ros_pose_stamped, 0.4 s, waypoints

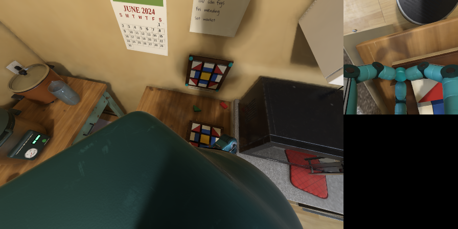R 379 -58 26, 1 0 -100, 8 100 0, 17, tips 0 -17 136, 15 8 136, -14 8 136. Base. Head 54 62. Camera 68 51 846, 27 37 -89, 81 -59 0
pose: {position: {x: 0.3788, y: -0.0580, z: 0.0260}, orientation: {x: 0.039, y: 0.999, z: -0.001, w: 0.004}}
gripper: {position: 0.0172}
thumb: {thumb_x: 0.0000, thumb_y: -0.0173, thumb_z: 0.1358}
index: {index_x: 0.0145, index_y: 0.0084, index_z: 0.1356}
middle: {middle_x: -0.0144, middle_y: 0.0083, middle_z: 0.1358}
base: {forward: 0.0000, left: 0.0000, turn_left: 0.000}
head: {pan: 0.937, tilt: 1.089}

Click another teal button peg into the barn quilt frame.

pose: {position: {x: 0.3614, y: -0.0368, z: 0.0461}, orientation: {x: 0.004, y: 1.000, z: 0.000, w: 0.005}}
gripper: {position: 0.0320}
thumb: {thumb_x: 0.0000, thumb_y: -0.0248, thumb_z: 0.1359}
index: {index_x: 0.0210, index_y: 0.0127, index_z: 0.1356}
middle: {middle_x: -0.0216, middle_y: 0.0120, middle_z: 0.1358}
